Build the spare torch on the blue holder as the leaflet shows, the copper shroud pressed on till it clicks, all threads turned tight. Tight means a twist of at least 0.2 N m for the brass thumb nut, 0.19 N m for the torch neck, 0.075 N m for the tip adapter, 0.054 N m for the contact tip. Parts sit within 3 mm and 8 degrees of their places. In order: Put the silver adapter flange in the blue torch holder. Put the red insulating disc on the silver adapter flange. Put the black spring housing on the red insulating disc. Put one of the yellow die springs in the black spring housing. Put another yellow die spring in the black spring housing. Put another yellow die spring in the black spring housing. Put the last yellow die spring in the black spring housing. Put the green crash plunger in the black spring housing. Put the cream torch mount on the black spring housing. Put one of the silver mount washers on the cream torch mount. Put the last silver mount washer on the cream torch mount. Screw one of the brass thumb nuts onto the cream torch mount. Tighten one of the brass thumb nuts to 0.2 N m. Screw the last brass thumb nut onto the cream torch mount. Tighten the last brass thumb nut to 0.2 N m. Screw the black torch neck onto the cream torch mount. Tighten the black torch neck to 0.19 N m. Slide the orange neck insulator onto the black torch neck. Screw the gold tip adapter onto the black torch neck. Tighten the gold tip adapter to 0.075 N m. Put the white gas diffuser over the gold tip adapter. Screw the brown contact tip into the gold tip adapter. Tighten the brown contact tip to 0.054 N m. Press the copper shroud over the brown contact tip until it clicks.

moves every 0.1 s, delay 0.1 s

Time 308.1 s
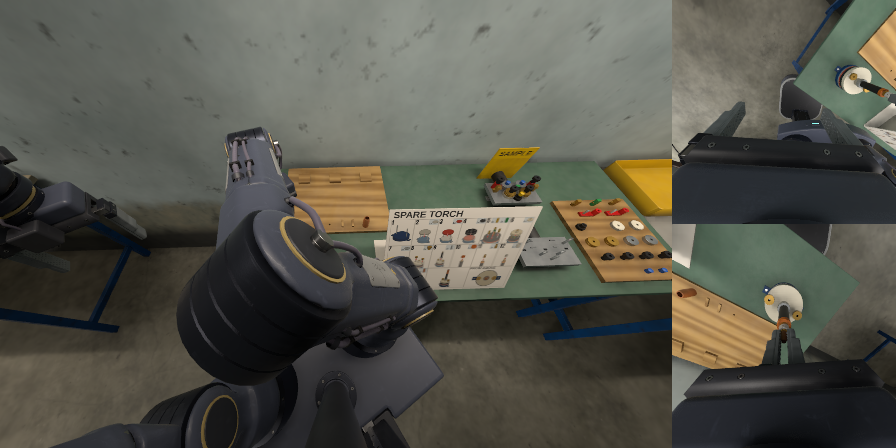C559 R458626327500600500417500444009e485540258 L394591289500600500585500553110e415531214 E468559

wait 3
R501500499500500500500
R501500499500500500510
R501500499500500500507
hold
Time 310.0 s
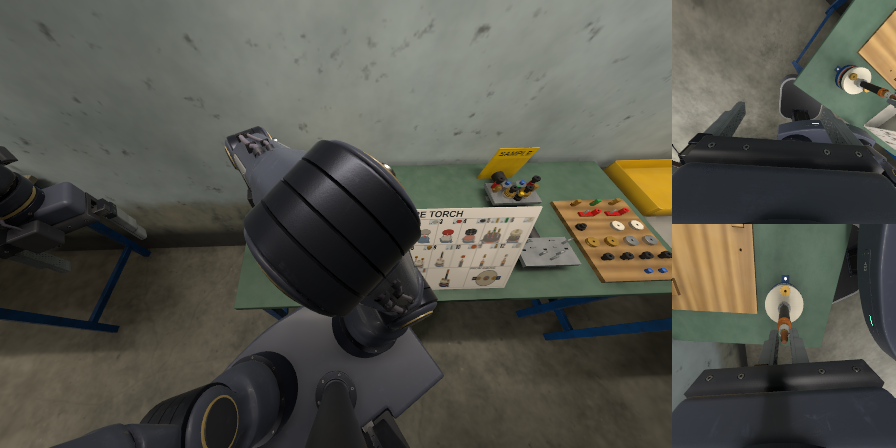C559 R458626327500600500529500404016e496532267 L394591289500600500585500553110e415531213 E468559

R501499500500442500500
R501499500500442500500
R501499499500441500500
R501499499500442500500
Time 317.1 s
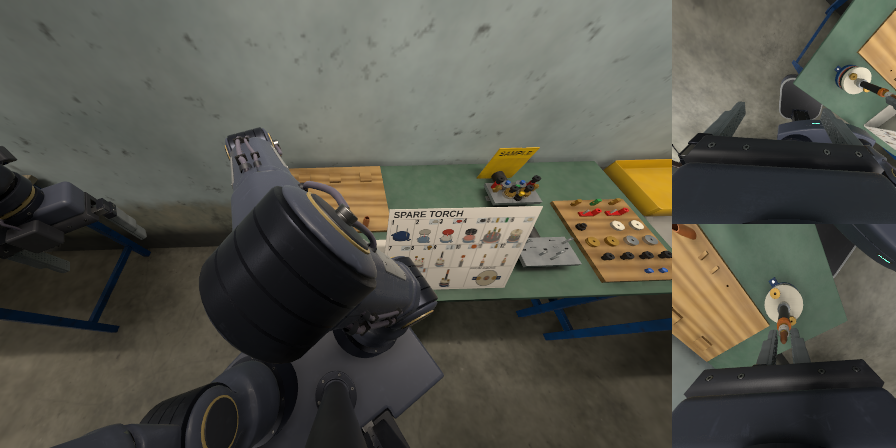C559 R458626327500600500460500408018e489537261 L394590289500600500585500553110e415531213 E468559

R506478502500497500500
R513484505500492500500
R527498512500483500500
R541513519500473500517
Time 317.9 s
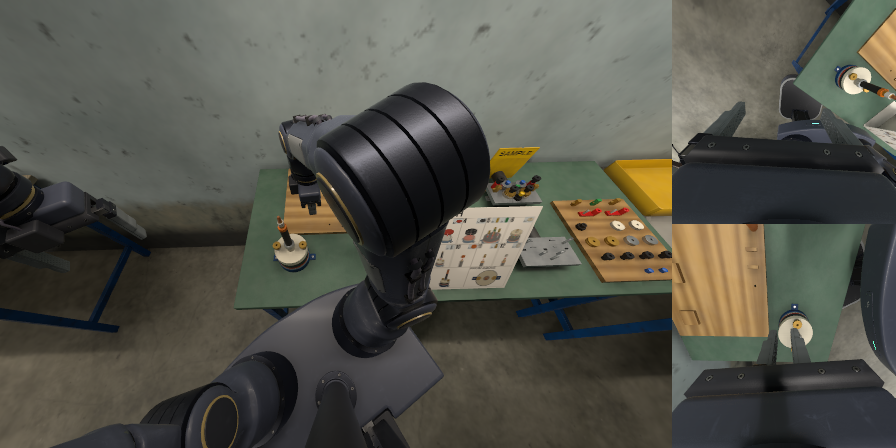C559 R482629338500600499525499403025e506528276 L394590289500600500585500553110e415531213 E468559

R550531523501449500500
R551532523501449500500
R552532524501451500500
R551532524500455499500
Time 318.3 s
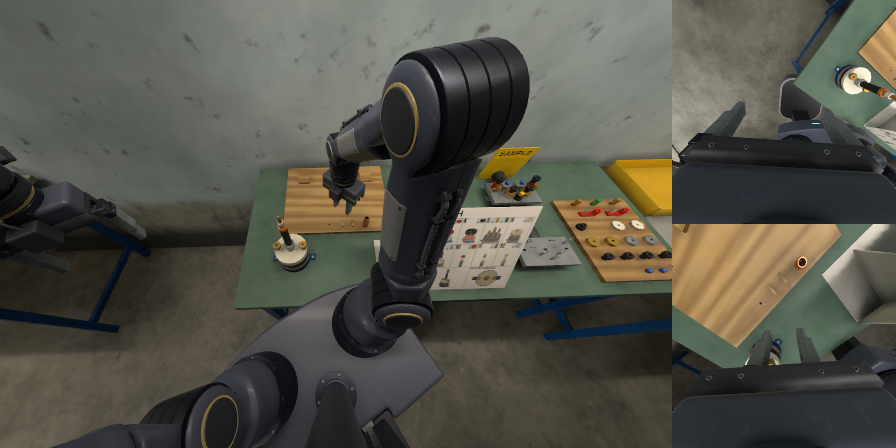C559 R503643349499600500584500445035e520528294 L394590289500600500585500553110e415531213 E468559

R548538523500462499500
R543543520500471500500
R530540513501484500500
R517535506
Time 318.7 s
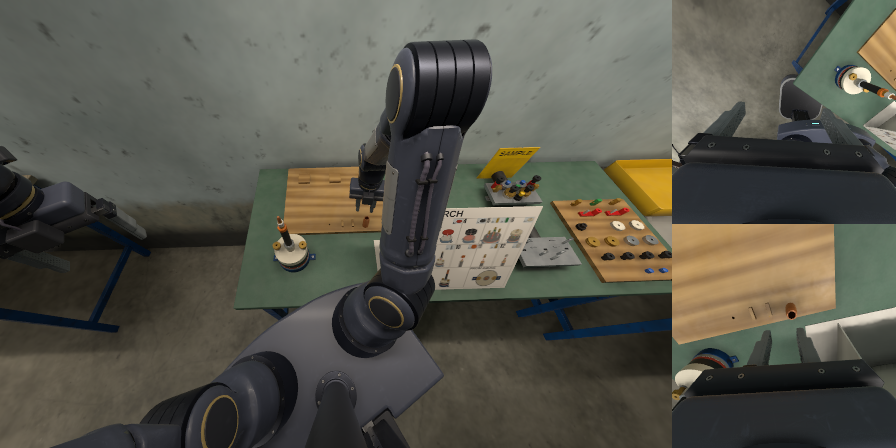C559 R522660358500600499600500492035e524534313 L394590289500600500585500553110e415531213 E468559

R507526501
R503517500
R501507499500500500500
hold
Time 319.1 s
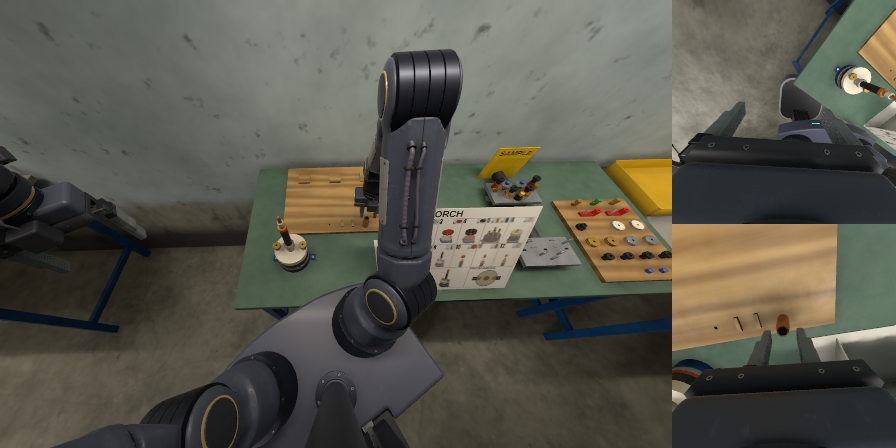C559 R525670359500600500600500494035e523541324 L394590289500600500585500553110e415531213 E468559

hold
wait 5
R499509499
R498520499
R499525499
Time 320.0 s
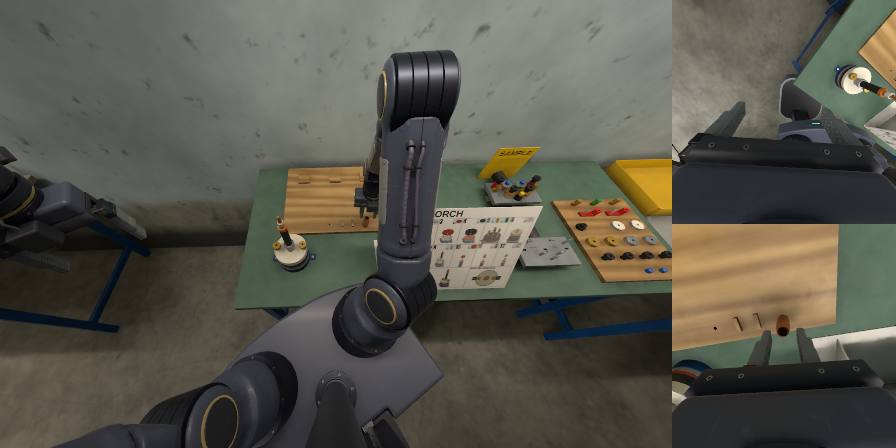C559 R524671359500600500600500494035e522542325 L394590289500600500585500553110e415531213 E468559

R500523499
R501518499
R501513499
R500506499
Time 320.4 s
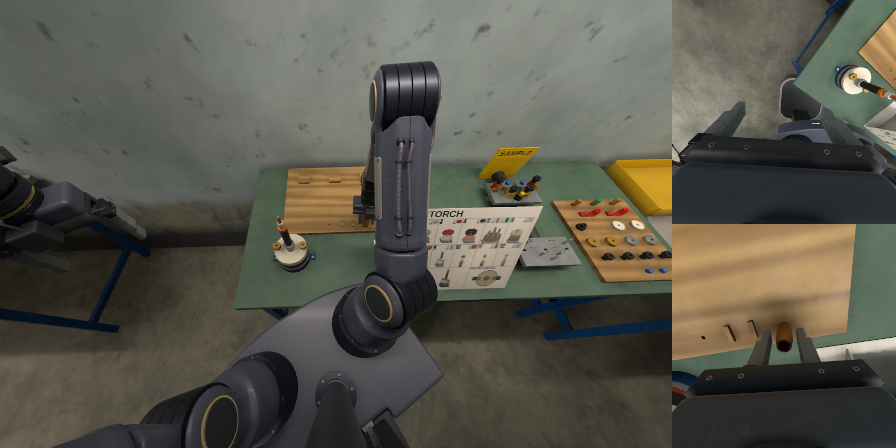C559 R524681359500600500600500494035e521548333 L394590289500600500585500553110e415531213 E468559

hold
hold
R500500499500500500478
hold
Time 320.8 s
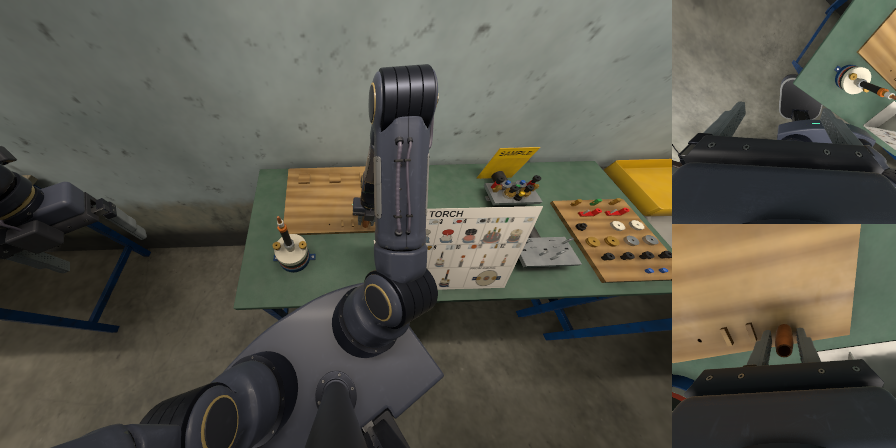C559 R524683359500600500600500494035e521550334 L394590289500600500585500553110e415531213 E468559

hold
hold
hold
hold
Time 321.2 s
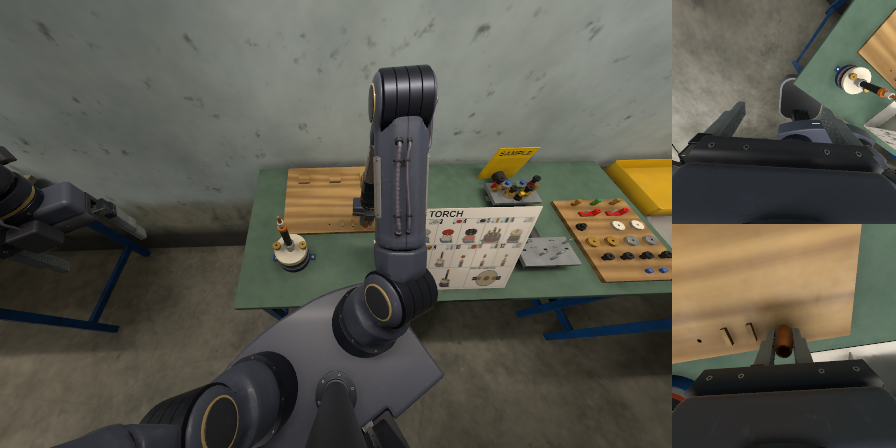C559 R524683359500600500600500494023e521550334 L394590289500600500585500553110e415531213 E468559

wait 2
R500486499
R500471499
R495455497501499500500
R489446494
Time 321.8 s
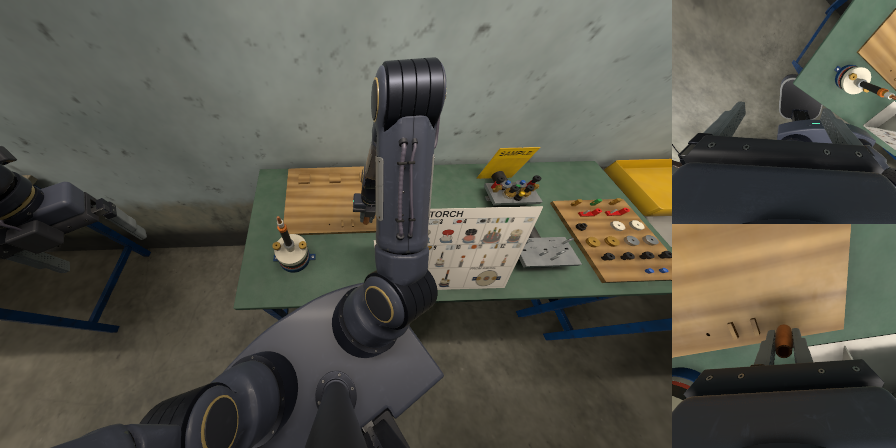C559 R524677359500600500600500494023e522546330 L394590289500600500585500553110e415531213 E468559

R479444488500498500500
R470448483499498500500
R460454479499498500500
R455461477500498499500e502487463
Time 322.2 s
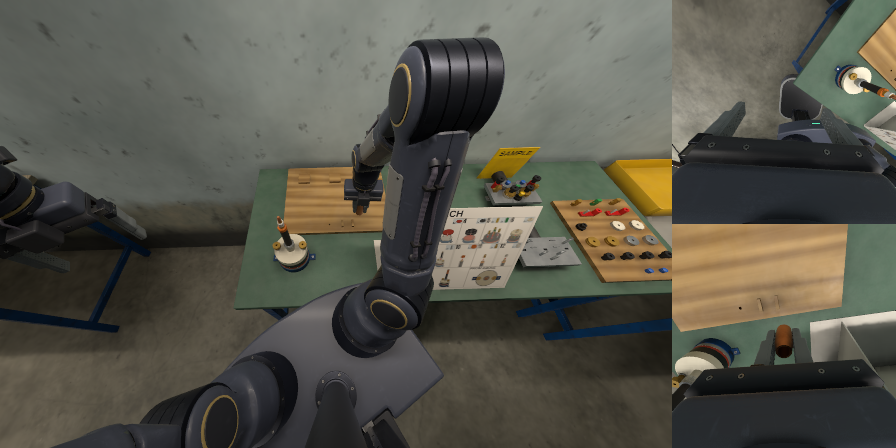C559 R515655355499600500600501497023e524533309 L394590289500600500585500553110e415531213 E468559

R453464476500498500500e503490469
R452464475500498500500e506493474
R452464475499498500500
R452464475499498500500
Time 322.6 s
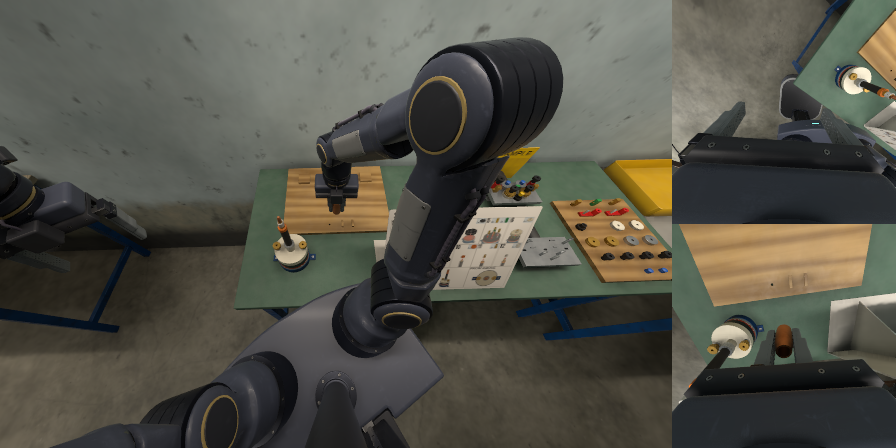C559 R493637344500600500600500500023e526528295 L394590289500600500585500553110e415531213 E468559

R453464476500498501500
R452464476500498501500
R454466476500498500500
R457470478
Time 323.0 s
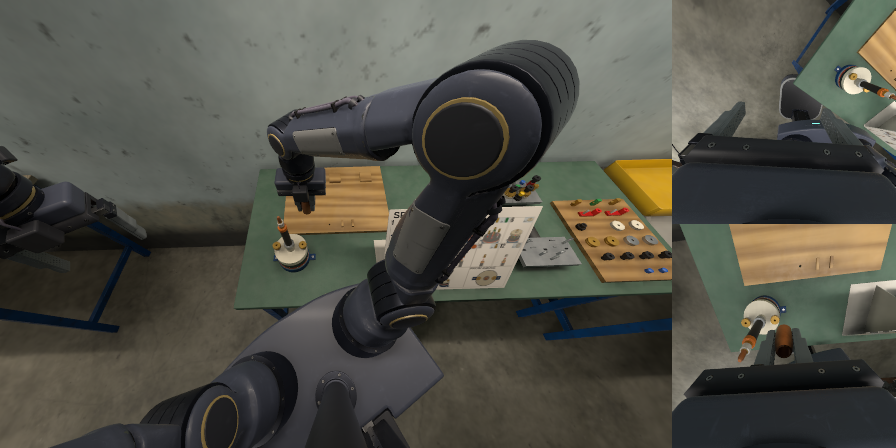C559 R476624335500600500600500502023e526527289 L394590289500600500585500553110e415531213 E468559

R465479481
R473490485499499501500
R484500491
R494506497
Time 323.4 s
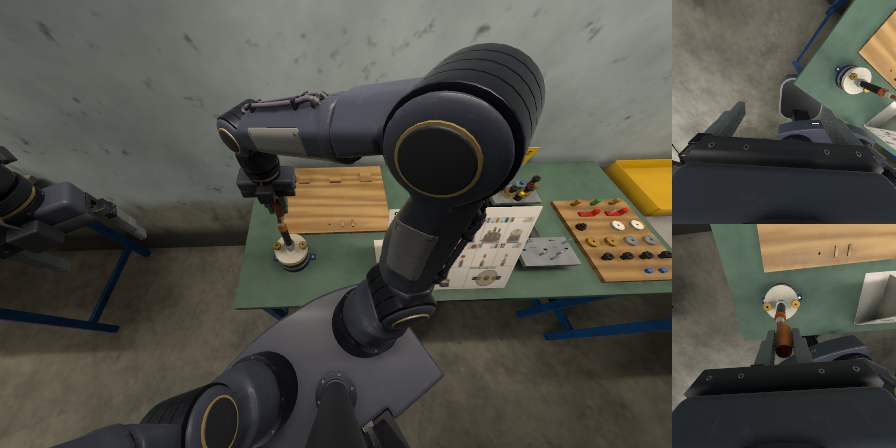C559 R459615327500600500600500504023e520527286 L394590289500600500585500553110e415531214 E468559

R499504499
hold
hold
R501500499
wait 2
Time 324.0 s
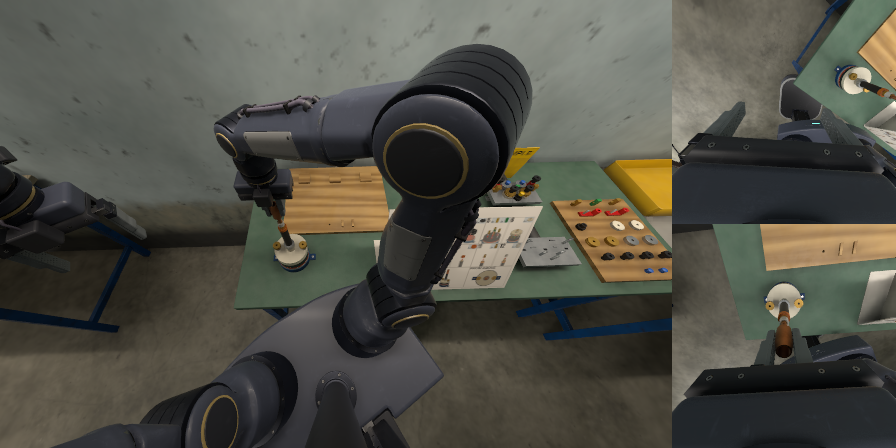C559 R458617326500600500600500504023e518527286 L394590289500600500585500553110e415531213 E468559

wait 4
R501507500e494501497
R501514500
R501515499
R501511499
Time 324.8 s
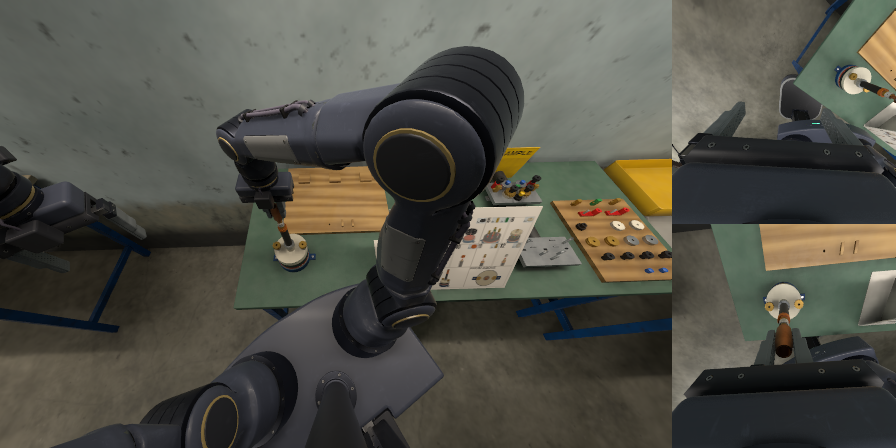C559 R458620327500600500600500504023e515527285 L394590289500600500585500553110e415531213 E468559

R501505500
hold
hold
R501499499
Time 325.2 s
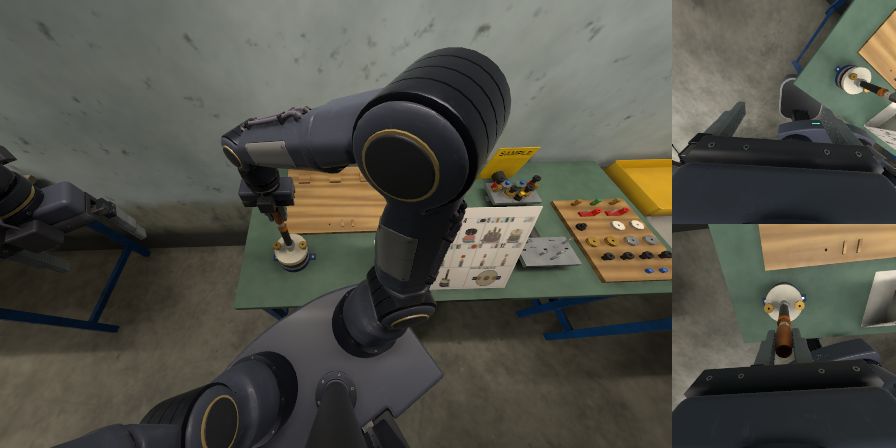C559 R458623327500600500600500504023e514527285 L394590289500600500585500553110e415531213 E468559

hold
R501500499
R501501499
hold
R501501500
R501501500
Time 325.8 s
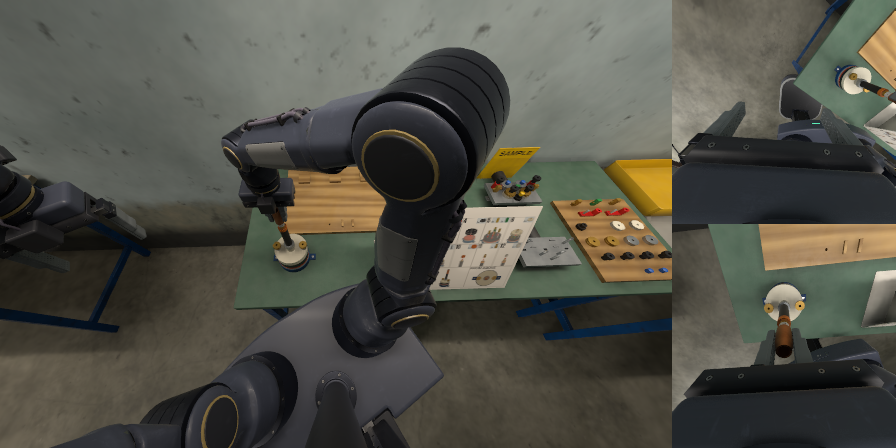C559 R458623326500600500600500504023e514527285 L394590289500600500585500553110e415531213 E468559

R501502499
R501501499
R501502499
R501502500
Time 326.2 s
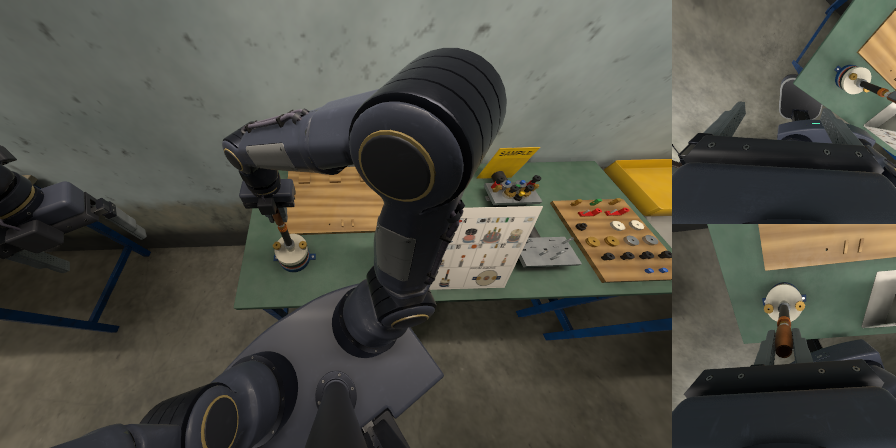C559 R458624327500600500600500504023e513528285 L394590289500600500585500553110e415531213 E468559

R501504499
R501504499
R501504499
R501504500
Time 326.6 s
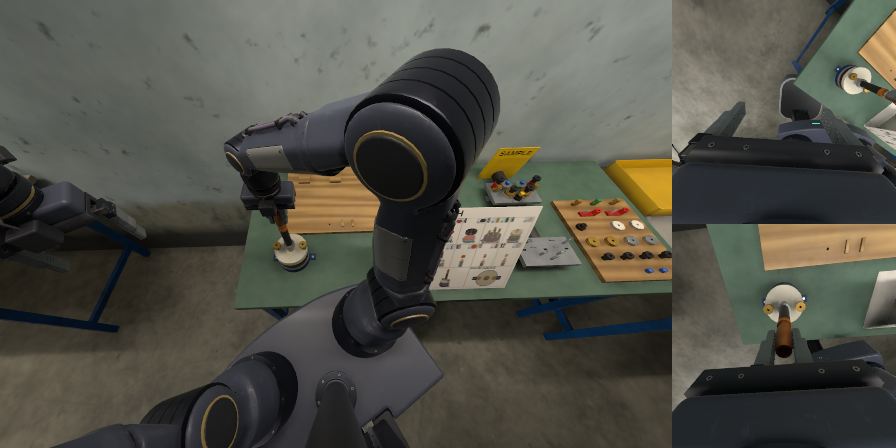C559 R458626326500600500600500504023e512528286 L394590289500600500585500553110e415531213 E468559

R502504500
R502504499
R501504499
hold
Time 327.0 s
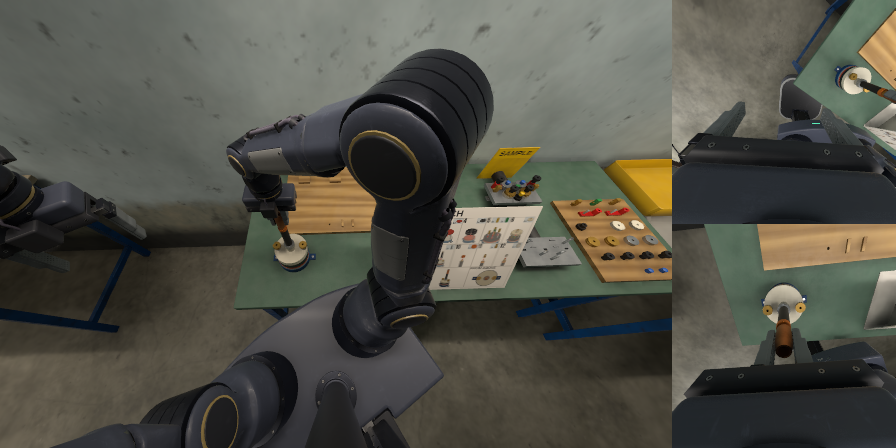C559 R458628326500600500600500504023e511528286 L394590289500600500585500553110e415531213 E468559

hold
hold
R501502499
R501504499
R501505499
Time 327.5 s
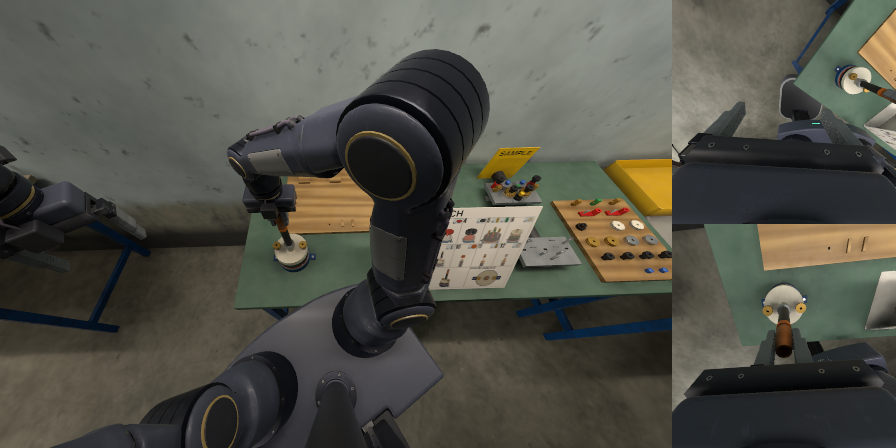C559 R458629327500600500600500504023e511528286 L394590289500600500585500553110e415531213 E468559

R501507499
R501508499
R501509499
R501508499
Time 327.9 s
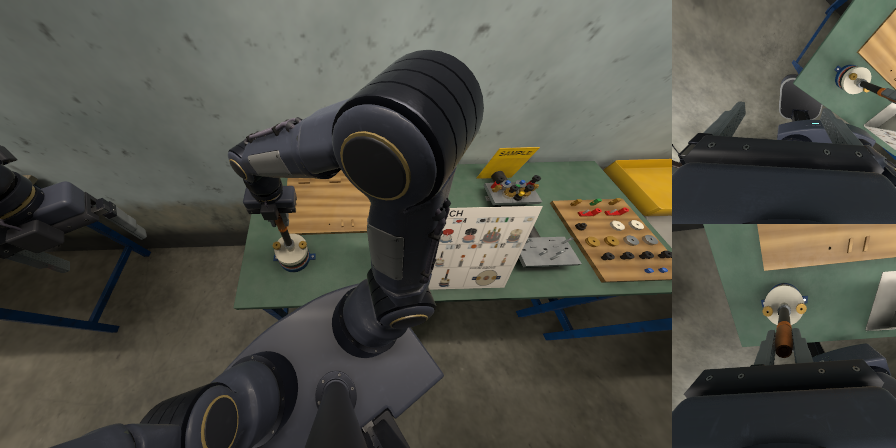C559 R458630327500600500600500504023e510528287 L393590289500600500585500553110e415531214 E468559

R502508499
R502509499
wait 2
R502505499
R502502499
R501499499
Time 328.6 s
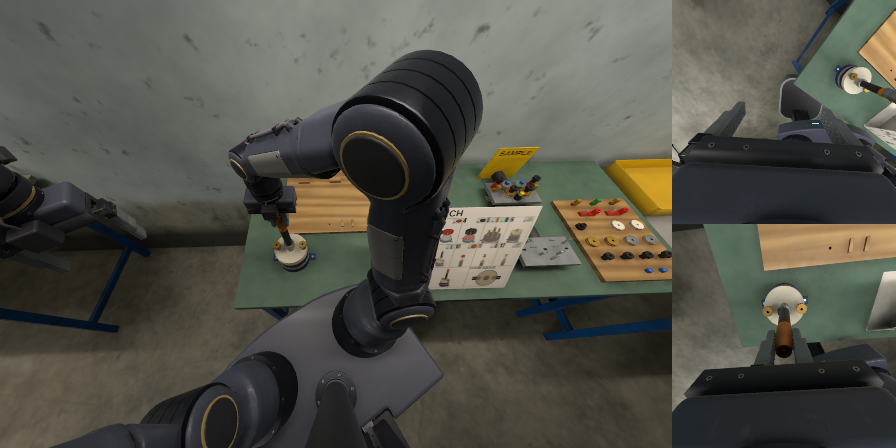C559 R458630327500600500600500504023e509528287 L394590289500600500585500553110e415531214 E468559

R501498499
hold
hold
R501498499500500500510
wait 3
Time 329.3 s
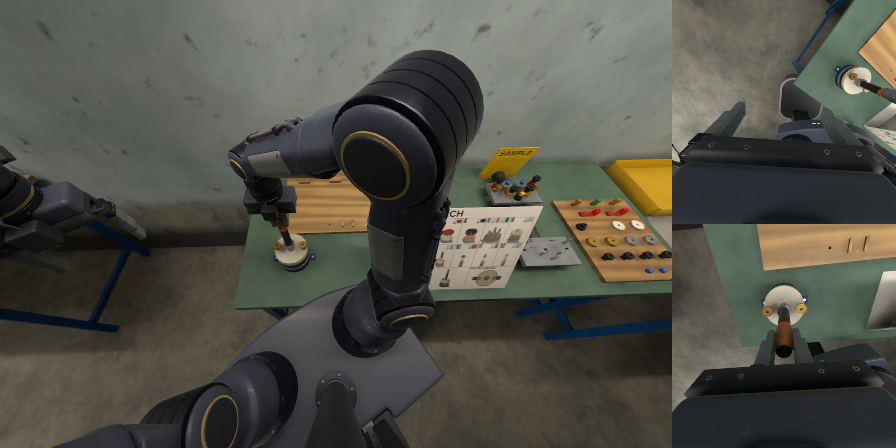C559 R458630326500600500600500504023e510528286 L394590289500600500585500553110e415531213 E468559

hold
hold
hold
hold
R502486499
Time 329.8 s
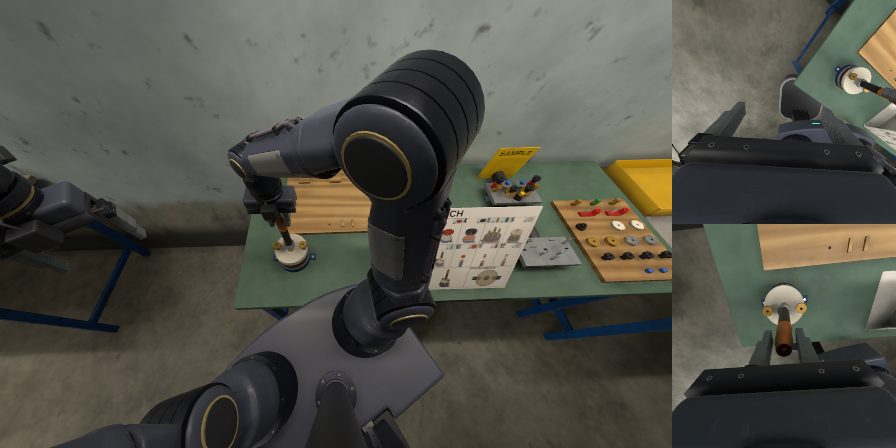C559 R458630327500600500600500504033e510528286 L394590289500600500585500553110e415531213 E468559

R502474499
R501470499
R501475498
R501477490
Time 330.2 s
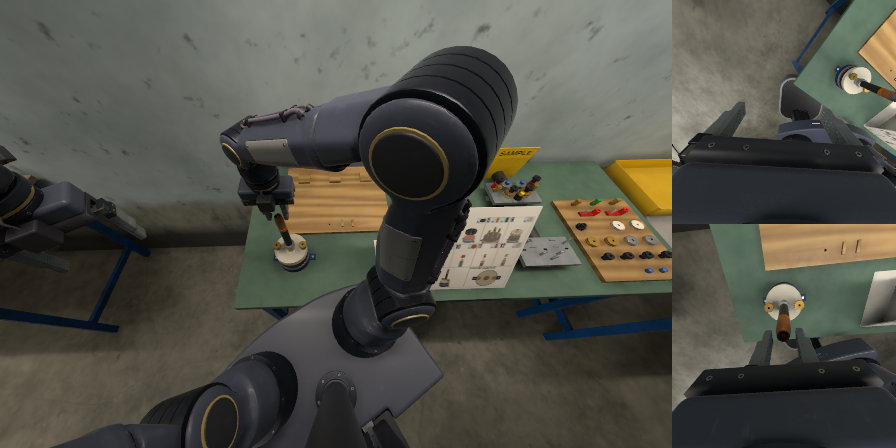C559 R458622326500600500600500504033e515527286 L394590289500600500585500553110e415531213 E468559

R502480479500500500540
R503487462500500500540
R504494450500500500540
R504498451500500500540
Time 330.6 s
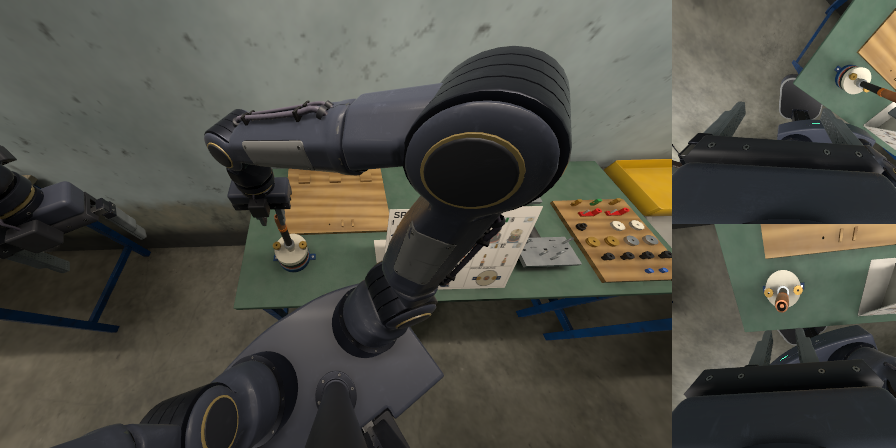C559 R459613315500600500600500504033e523526283 L394590289500600500585500553110e415531213 E468559

R503499461500500500540e512499491
R502500473500500500536
R501499484
R502499492
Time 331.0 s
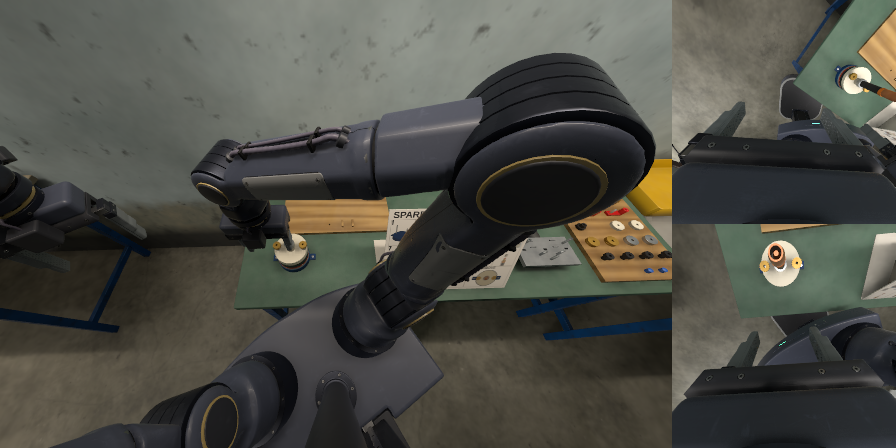C559 R460613301500600501600500504076e530526280 L394590289500600500585500553110e415531214 E468559

hold
R501500499
hold
hold
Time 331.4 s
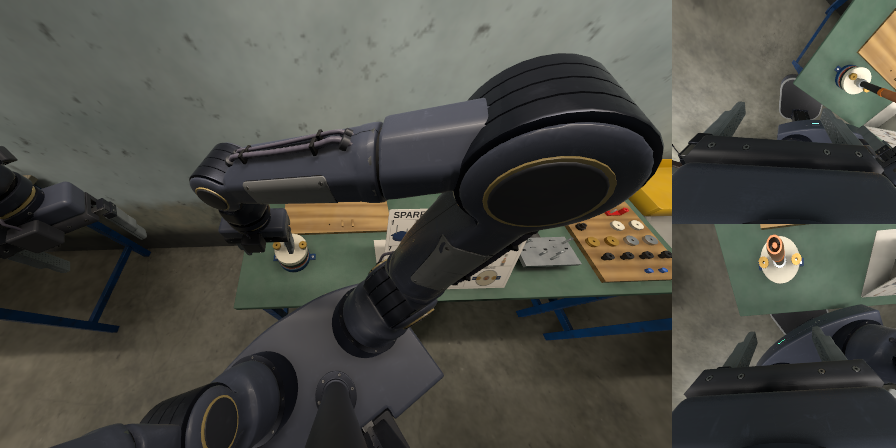C559 R460613299500600500600500504079e530526279 L394590289500600500585500553110e415531214 E468559

hold
hold
hold
hold
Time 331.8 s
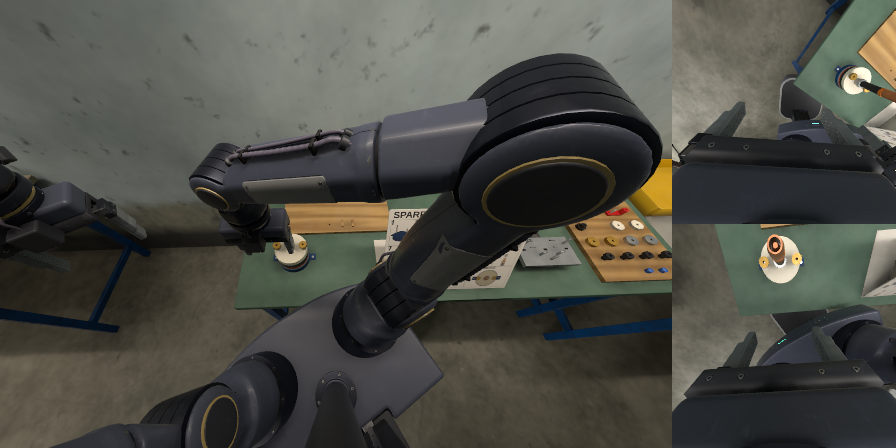C559 R460613299500600500600500504079e530526279 L394590289500600500585500553110e415531214 E468559

hold
hold
hold
hold
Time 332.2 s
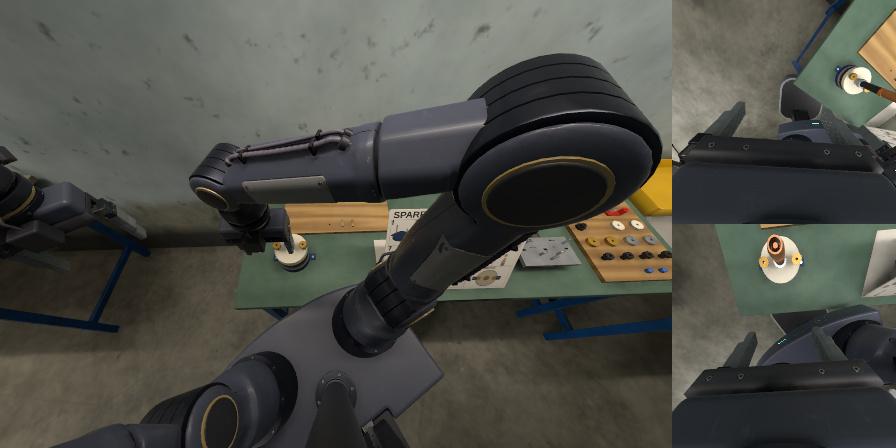C559 R460613299500600500600500504079e530526279 L394590289500600500585500553110e415531214 E468559

done
